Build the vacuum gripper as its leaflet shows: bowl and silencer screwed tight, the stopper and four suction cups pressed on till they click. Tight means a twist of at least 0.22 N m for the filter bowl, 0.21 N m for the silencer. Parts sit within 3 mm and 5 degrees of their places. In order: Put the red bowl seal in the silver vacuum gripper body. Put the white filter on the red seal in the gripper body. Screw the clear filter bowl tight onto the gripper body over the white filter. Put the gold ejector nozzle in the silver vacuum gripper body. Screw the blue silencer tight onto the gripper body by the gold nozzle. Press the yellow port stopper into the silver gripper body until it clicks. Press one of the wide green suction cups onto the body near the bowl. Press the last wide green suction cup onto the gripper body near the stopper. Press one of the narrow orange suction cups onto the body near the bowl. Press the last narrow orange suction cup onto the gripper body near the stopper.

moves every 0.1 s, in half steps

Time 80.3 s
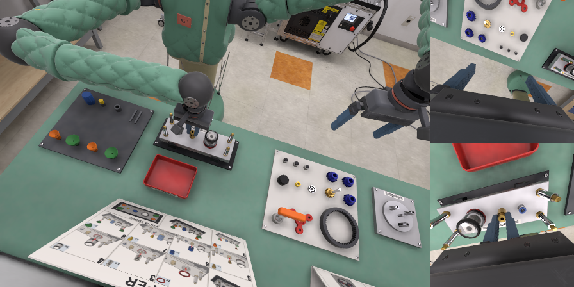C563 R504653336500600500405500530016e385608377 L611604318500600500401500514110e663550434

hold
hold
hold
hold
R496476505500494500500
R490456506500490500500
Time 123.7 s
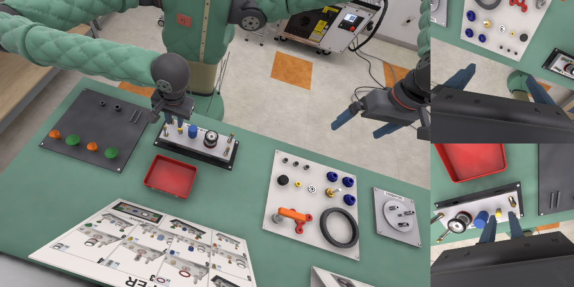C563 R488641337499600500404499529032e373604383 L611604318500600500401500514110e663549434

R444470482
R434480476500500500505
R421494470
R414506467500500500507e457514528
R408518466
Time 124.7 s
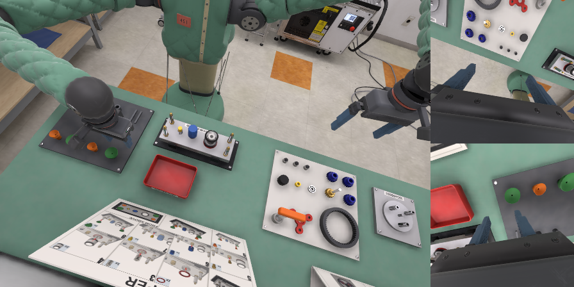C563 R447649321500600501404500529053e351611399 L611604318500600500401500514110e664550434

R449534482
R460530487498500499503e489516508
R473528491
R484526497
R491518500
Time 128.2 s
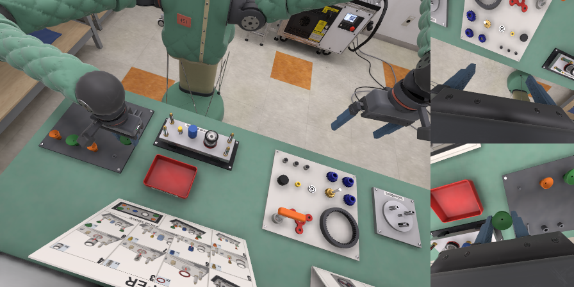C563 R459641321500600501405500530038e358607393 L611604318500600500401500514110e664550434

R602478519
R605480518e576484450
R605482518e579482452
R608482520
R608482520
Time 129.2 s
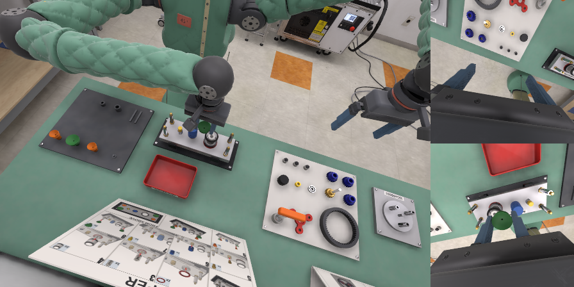C563 R515633330500600501405499530038e398598373 L611604318500600500401500514110e663549434

R590500517e583494476
R573506516
R558512513
R547514510
R532516507
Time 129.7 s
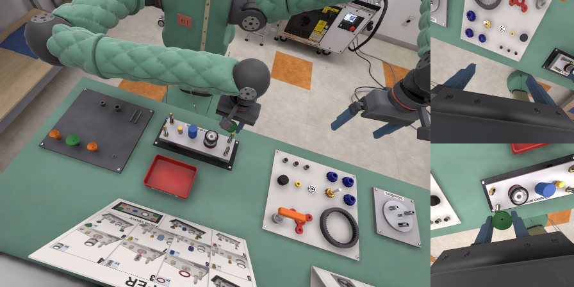C563 R535636333500600501405500530038e414597369 L611604318500600500401500514110e663549434

R522518506
R511514505
R503508504
hold
hold
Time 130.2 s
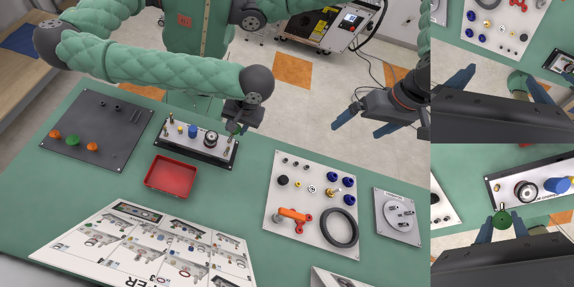C563 R538640333500600501405500530038e417599368 L611604318500600500401500514110e663549434

R497498501
hold
hold
R498500504
R498502504
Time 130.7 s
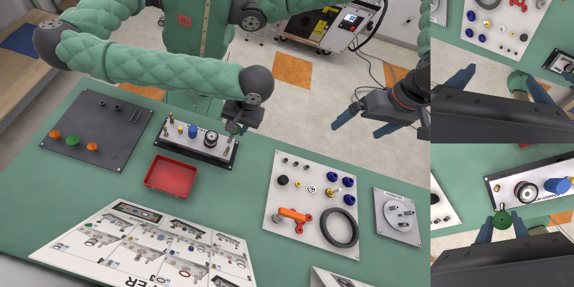C563 R538640333500600501405500530038e417599368 L611604318500600500401500514110e663549434

R496504503
R496504503
R498506504
R498506504
R499508502
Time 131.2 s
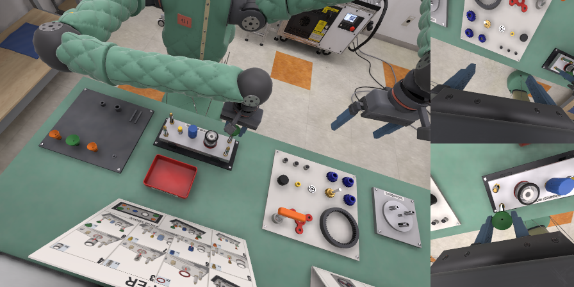C563 R538642333500600501405500530038e416601367 L611604318500600500401500514110e663549434

R499510502
R498512504
R498510504
R499510502
hold
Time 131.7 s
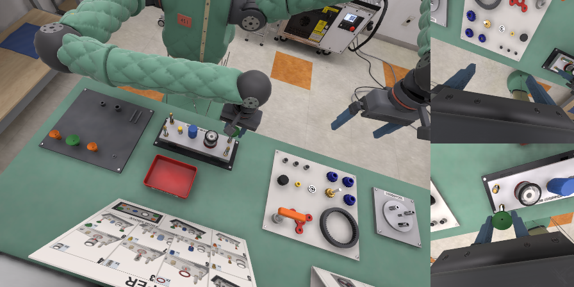C563 R538644333500600501405500530038e416601367 L611603318500600500401500514110e663549434

hold
R498504504
R498498504
hold
hold
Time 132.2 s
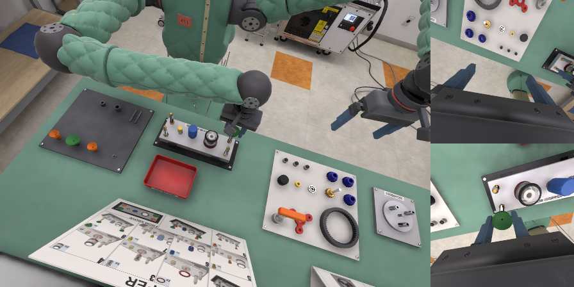C563 R538644333500600501405499530038e416601367 L611604318500600500401500514110e663550434

hold
hold
R498496504500500500514
R498496504500500500513
hold
hold
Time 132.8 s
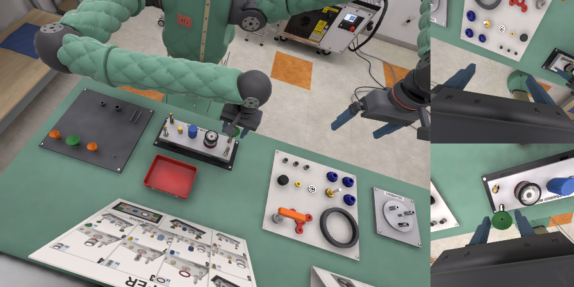C563 R538644333500600501405499530051e416601367 L611604318500600500401500514110e663549434

R497498501
hold
hold
hold
hold
hold
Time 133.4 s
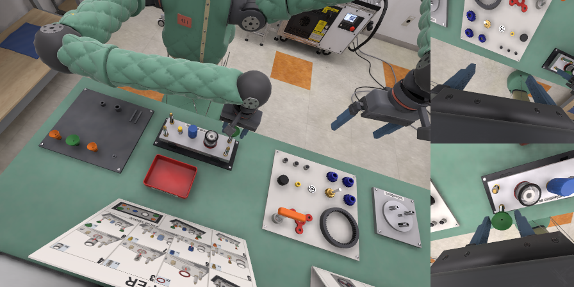C563 R537644333500600501405499530051e416601367 L611604318500600500401500514110e663549434

R495476502
R487458503
R474452503
R463462502
R447468499
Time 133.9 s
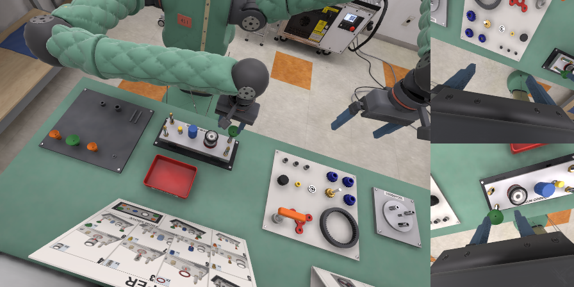C563 R532635333500600501405499530051e413598369 L611604318500600500401500514110e663549434

R432472498
R418480500
R405488498
R398500499e421512526
R392508498500500500505
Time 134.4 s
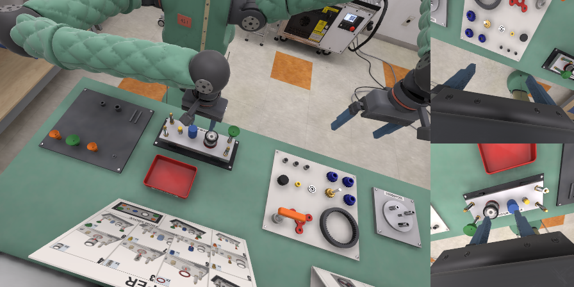C563 R508633332500600500405500530051e393598375 L611604318500600500401500514110e663550434

R392512498
R387514498
R390514497500498500496
R388514496
R390512497e427516544
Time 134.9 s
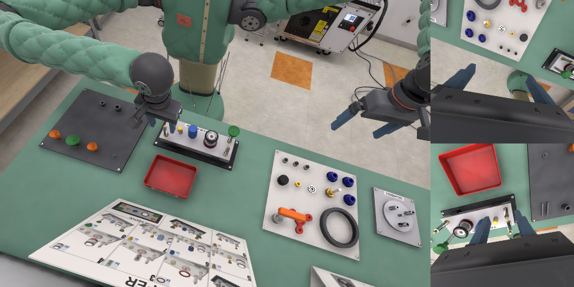C563 R478637330500600500404500529053e369604386 L611604318500600500401500514110e663550434

R390512497
R392512498
R387514498
R387514498500500500505
R388514496
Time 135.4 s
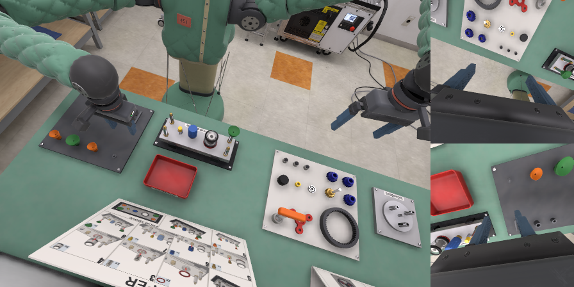C563 R449642329501600500404500529053e349608400 L611604318500600500401500514110e664550434

R390514497e448514550
R390514497
R394516499
R396522498
R408528497
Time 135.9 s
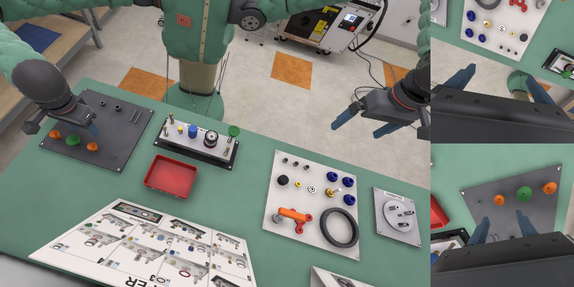C563 R423646328500600500404500529058e335613416 L611604318500600500401500514110e664550434

R421530497499500502503
R436530500
R451528500
R466528501500500500496e493508510
R477524502e495510506
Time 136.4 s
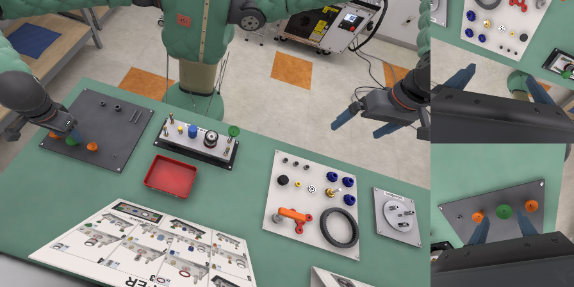C563 R407655327500600500404500529056e328617424 L611604318500600500401500514110e664550434

R488516501e502510496
R495512502
hold
hold
hold
hold
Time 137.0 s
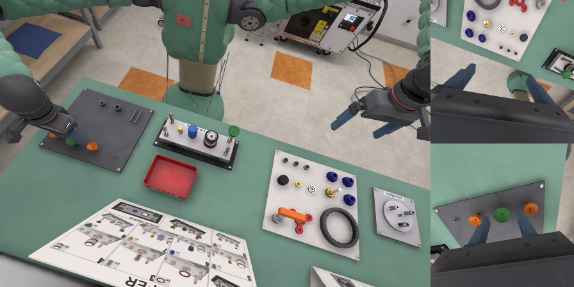C563 R406658327500600500404500529056e328618425 L611604318500600500401500514110e664550434

R499508502
R498520504
R498528504500502500500
R500528504
R500520504
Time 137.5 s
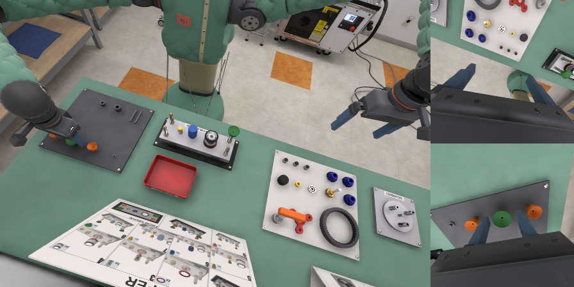C563 R406663327500600500405500530056e327620425 L611604318500600500401500514110e664550434

R498510504
hold
R499500502
R499498502500500500471
hold
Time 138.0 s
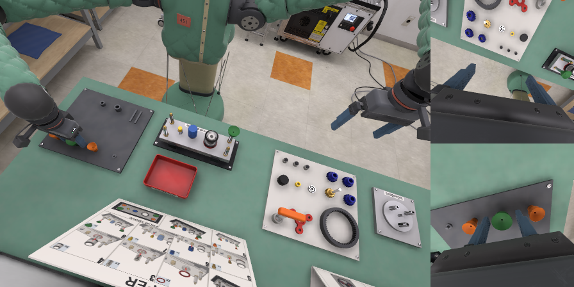C563 R406665327500600500405500530056e327621425 L611604318500600500401500514110e664550434

hold
hold
hold
hold
R501474503
R504452502
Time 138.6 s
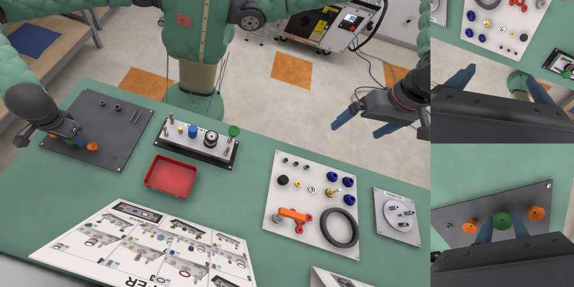C563 R406664327500600500405500530038e327621425 L611604318500600500401500514110e664550434

R510440503
R518442504
R530440506
R546438507e526472466
R560442509e530470461
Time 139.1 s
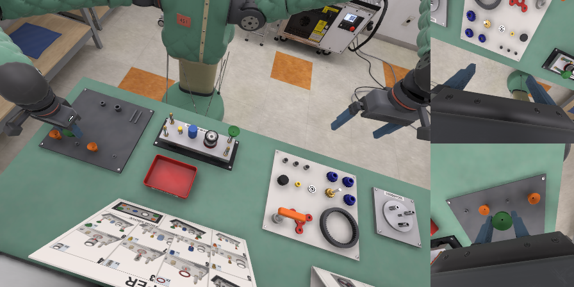C563 R412650328500600500405500530038e331614421 L611604318500600500401500514110e664550434

R573448511e535474455
R585458513e541482449
R596466514e549486442
R600474514e551486442
R603478513e556484441
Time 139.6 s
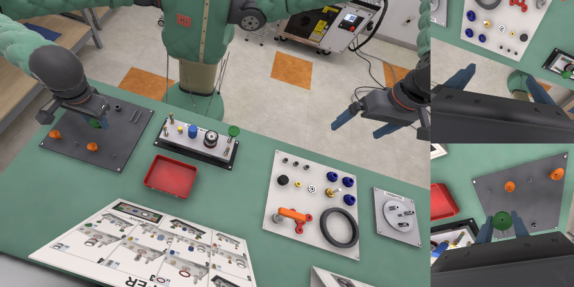C563 R437638331499600500405499530038e341608409 L611604318500600500401500514110e664550434

R607478514e561482439
R606480516
R602484514
R596490514
R586498511
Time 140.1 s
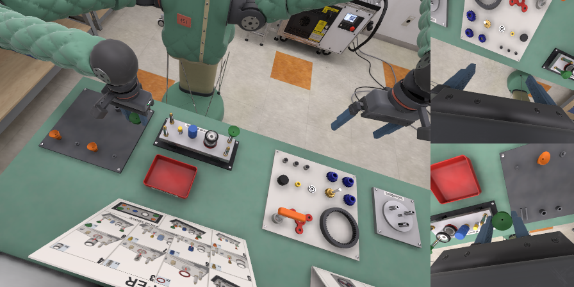C563 R465634334499600500405499530038e357603395 L611604318500600500401500514110e663550434

R573504511
R559510511e543500467
R545512509
R530514506
R520516505
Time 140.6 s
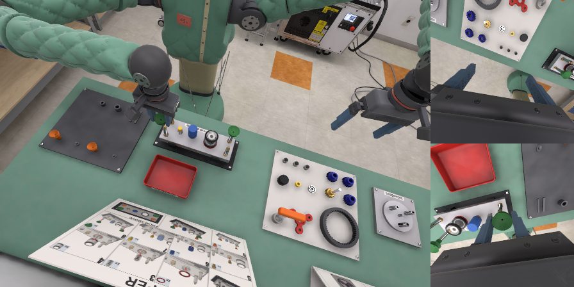C563 R480638336499600500405499530038e366603388 L611604318500600500401500514110e664549434

R510514503
R502508501
R498502504
R498500504
hold
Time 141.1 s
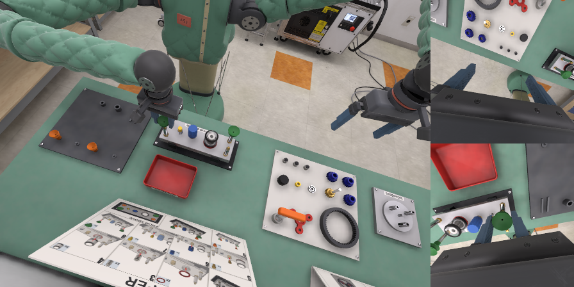C563 R481640336500600500405500530038e367604387 L611604318500600500401500514110e664550434

hold
R498498504
R498500504
R496502503
R496504503
R498506504
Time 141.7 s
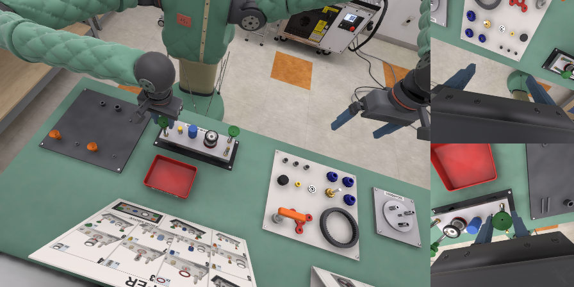C563 R481641336500600500405500530038e367604387 L611604318500600500401500514110e664550434

R499508502
R499508502
R498510504
R499514502
R499512502
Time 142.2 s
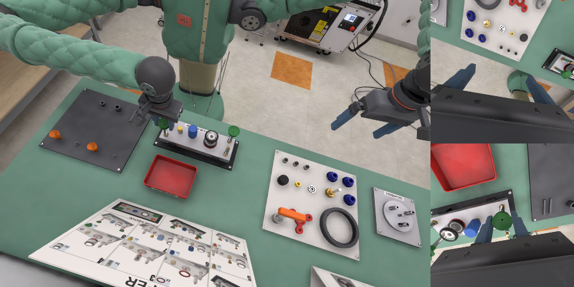C563 R481644336500600500405500530038e367606387 L611604318500600500401500514110e664550434

hold
hold
hold
R499502502
R499496502
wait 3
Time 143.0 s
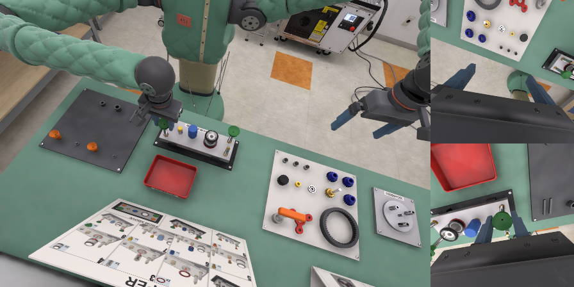C563 R481644336500600500405500530038e367606387 L611604318500600500401500514110e663550434

R499494502500500500514
R499494502500500500513
hold
R498496504
hold
hold
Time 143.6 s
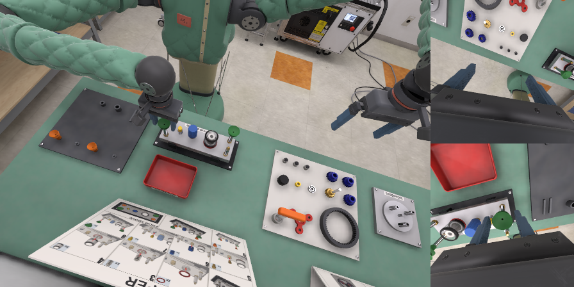C563 R481644336500600500405500530051e367606387 L611604318500600500401500514110e664550434

hold
R497476501
R491454500
R477446497
R458454495500500500503
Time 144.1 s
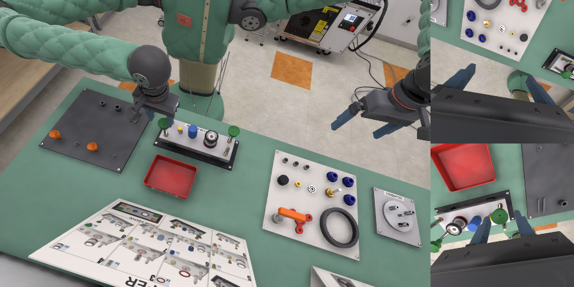C563 R478636335500600500405500530051e366603388 L611604318500600500401500514110e664550434

R435470488e468494524
R415492483500500500497
R401512480
R395526477500500500492
R395532477
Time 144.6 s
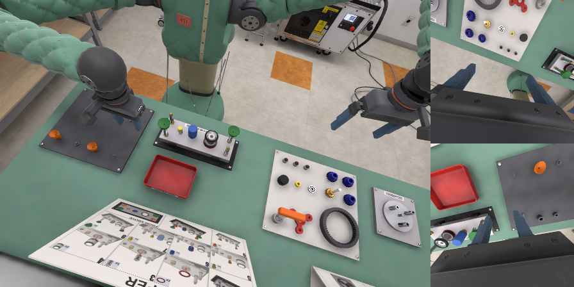C563 R454637330500600500405500530046e353605398 L611604318500600500401500514110e664550434

R395532477e450526542
R393534478
R399534479
R410546483
R425552485500500500503
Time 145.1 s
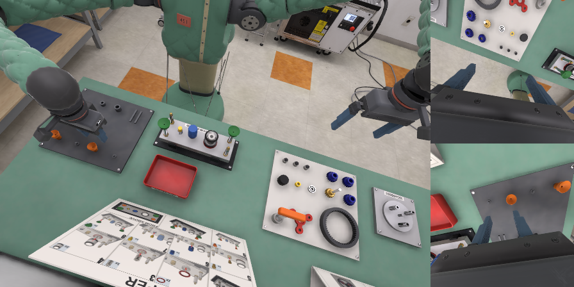C563 R429649324500600501405500530046e340612410 L611603318500600500401500514110e664550434

R447552490
R468542493
R485530499497500501495
R495516502
R498508504
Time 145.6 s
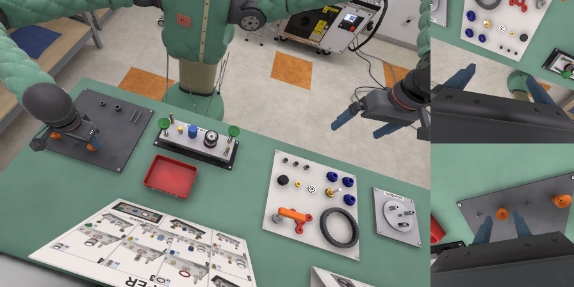C563 R422657322500600500405500530044e336618414 L611604318500600500401500514110e664550434

hold
hold
hold
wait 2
R499506502
R499518502
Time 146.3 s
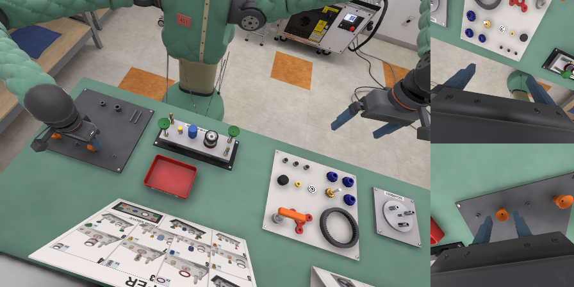C563 R422659322500600500405500530044e336618414 L611604318500600500401500514110e664550434

R499526502502498501500e507512490
R499526502e507510490
R499518502e506506492
R499510502
R499502502
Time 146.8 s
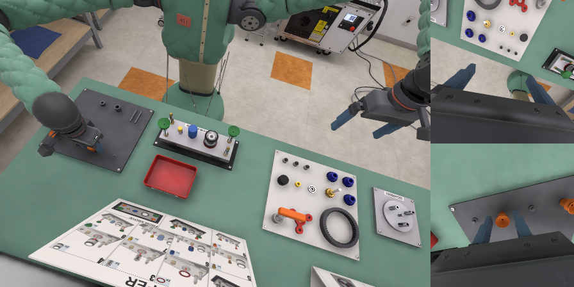C563 R423665322500600501404499529044e336620413 L611604318500600500401500514110e664550434

hold
R498498504500500500471
hold
hold
hold
hold
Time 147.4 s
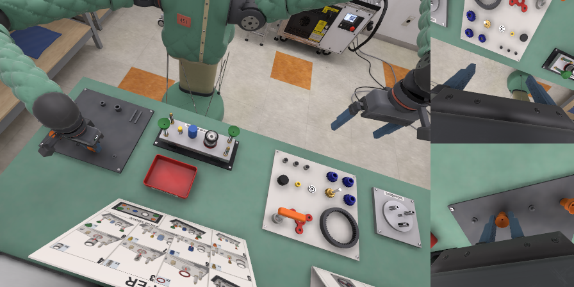C563 R423665322499600501404499529026e336620414 L611604318500600500401500514110e664550434

hold
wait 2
R499474502
R502452501
R511440501
R521444503
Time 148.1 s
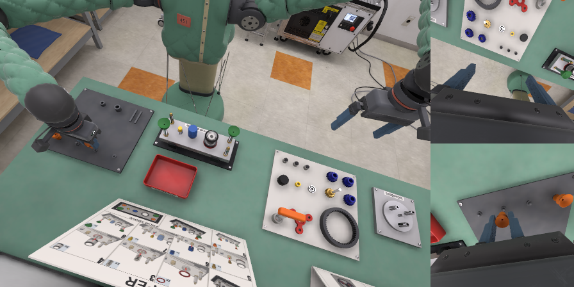C563 R424656322500600501404499529026e337617413 L611604318500600500401500514110e664550434

R532440502
R545442500
R560446500
R573452500e548474452
R587462500e555480447
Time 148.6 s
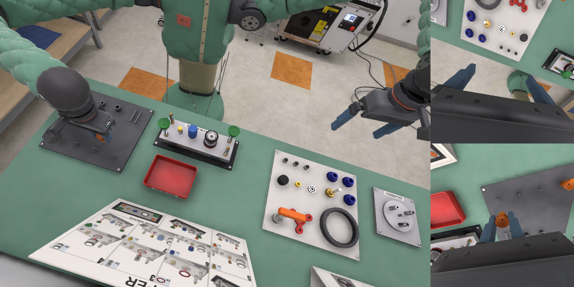C563 R440642322499600501404499529026e345610405 L611604318500600500401500514110e664550434

R598472501e565484441
R603480499e567490441
R607482499499500497500e575490439
R605486500e575490443
R606484501
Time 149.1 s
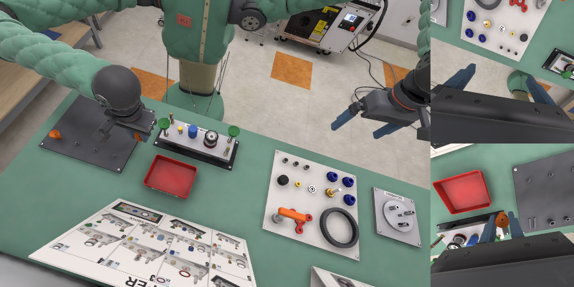C563 R465638321500600501404500529026e362605391 L611604318500600500401500514110e664550434

R606484501
R606484501
R605484500
R606484501
R606482501e597486456
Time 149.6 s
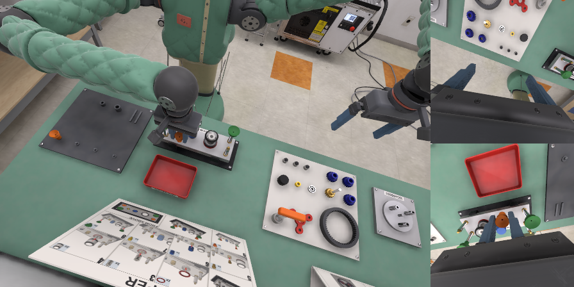C563 R497634321500600501404500529026e384601378 L611604318500600500401500514110e663550434

R606484501e600484460
R603488499
R598496501
R589502501
R573508500
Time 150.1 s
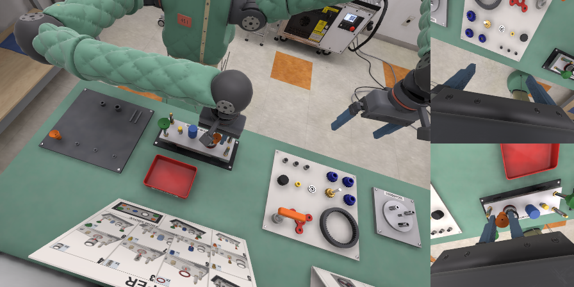C563 R524634320500600501404500529026e407598370 L611604318500600500401500514110e663549434

R557514501
R547516503
R532516502
R521518502
R510514503
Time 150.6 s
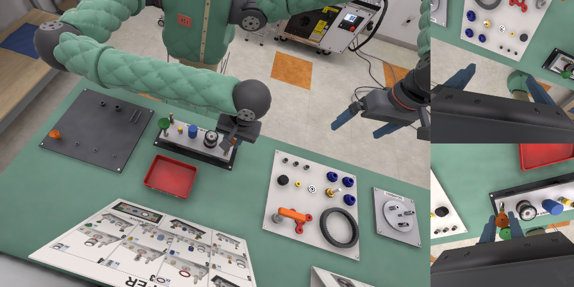C563 R534639320500600501404500529026e417600367 L611604318500600500401500514110e663549434

R501508503
hold
hold
hold
hold
R497500501
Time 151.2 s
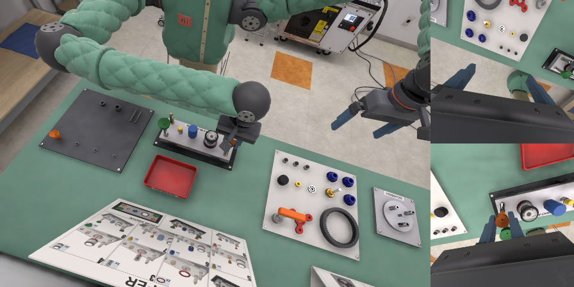C563 R534640320500600501404500529026e417601367 L611604318500600500401500514110e663549434

R497502501
R497504501
R498504504
R498506504
R498506504
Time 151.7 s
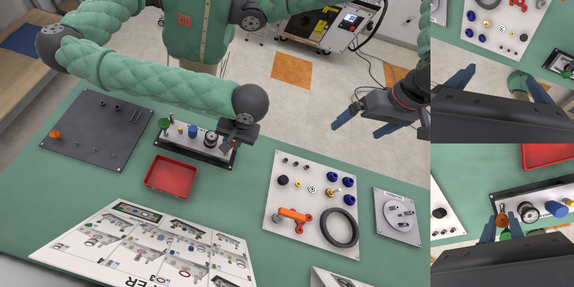C563 R534642320500600500404500529026e417602367 L611604318500600500401500514110e663549434

R499508502
R499512502
R499518502
R499518502
R499508502
